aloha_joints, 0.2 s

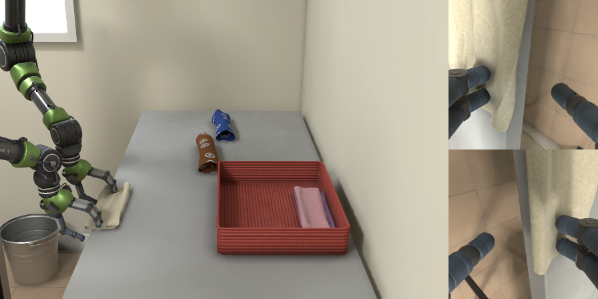R joints -46 -24 85 -3 -59 48, 294 -108 789, 69 -2 -73, 73 -1 69, 55, tips 0 -35 145, 12 37 146, -12 37 146. L joints -45 -24 85 -2 -59 46, 297 104 790, 68 -1 -73, -73 1 -68, 55, tips 0 35 146, 12 -37 146, -12 -38 146. Torso joints 815. Base. Camera 687 -1497 1587, -1 93 -37, 100 1 0
[-0.786, -0.418, 1.485, -0.042, -1.027, 0.795, 0.44, 0.000, 0.035, 0.146, 0.012, -0.037, 0.146, -0.012, -0.038, 0.146, -0.797, -0.423, 1.485, -0.051, -1.026, 0.842, 0.44, 0.000, -0.035, 0.145, 0.012, 0.037, 0.146, -0.012, 0.037, 0.146, 0.815, 0.000, 0.000, 0.000]

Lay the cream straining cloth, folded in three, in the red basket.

[-0.853, -0.435, 1.482, -0.086, -0.983, 0.885, 0.38, 0.000, 0.032, 0.146, 0.012, -0.032, 0.146, -0.012, -0.033, 0.146, -0.857, -0.437, 1.481, -0.094, -0.984, 0.927, 0.37, 0.000, -0.031, 0.146, 0.012, 0.032, 0.146, -0.012, 0.032, 0.146, 0.815, 0.000, 0.000, 0.000]
